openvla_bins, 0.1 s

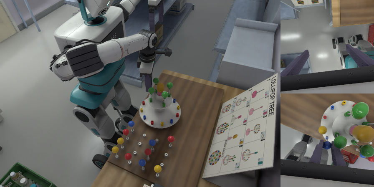R 42 -33 951, 6 68 73, -19 73 -66, 27. L 93 -385 1128, 6 68 73, -40 69 -61, 128. Base. Camera 823, -6 -68 -73

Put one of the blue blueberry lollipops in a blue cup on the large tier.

128 131 131 128 128 128 41 128 128 128 128 128 128 255 128 128 128
